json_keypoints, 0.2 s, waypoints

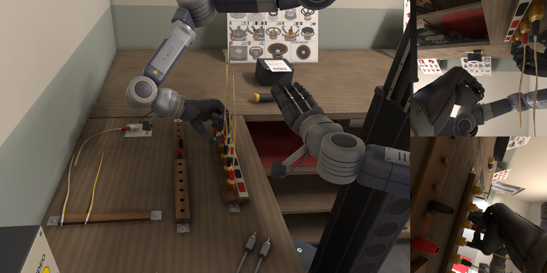R 304 -79 59, -62 60 -50, -69 -72 0, 8, tips 18 31 107, 18 64 108, 7 43 73, -10 40 66, -21 39 59. L 200 -59 196, 34 -82 46, 48 57 66, 0, tips 15 -41 123, 22 -51 126, 4 -50 125, -12 -51 122, -27 -53 109. Base. Camera 466 543 493, -14 -82 -56, -99 15 3
{"right": {"points": [378.7, -151.5, 118.7, 313.4, -69.3, 58.9, 294.1, -89.5, 58.8], "thumb": [17.8, 30.5, 106.9], "index": [17.6, 63.8, 107.7], "middle": [6.5, 43.1, 73.3], "ring": [-9.8, 40.1, 65.5], "little": [-21.2, 38.8, 59.0]}, "left": {"points": [159.7, 39.5, 140.6, 205.1, -53.1, 202.7, 195.4, -64.5, 189.4], "thumb": [14.6, -41.3, 123.5], "index": [21.5, -50.9, 125.7], "middle": [4.5, -49.7, 124.6], "ring": [-12.3, -51.1, 121.7], "little": [-27.4, -52.9, 109.4]}, "base": [0.0, 0.0, 0.000]}

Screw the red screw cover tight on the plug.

{"right": {"points": [388.7, -136.2, 118.7, 309.3, -68.0, 58.4, 294.2, -90.9, 58.5], "thumb": [17.8, 30.6, 106.3], "index": [17.7, 63.6, 107.9], "middle": [6.5, 43.2, 74.1], "ring": [-9.9, 40.0, 65.5], "little": [-20.6, 38.8, 59.1]}, "left": {"points": [159.3, 40.0, 140.6, 204.1, -52.7, 202.9, 194.5, -64.2, 189.6], "thumb": [15.6, -44.3, 123.3], "index": [20.7, -47.7, 124.7], "middle": [4.5, -49.2, 124.4], "ring": [-12.3, -51.3, 121.7], "little": [-27.1, -53.0, 109.3]}, "base": [-0.5, 0.0, 0.000]}
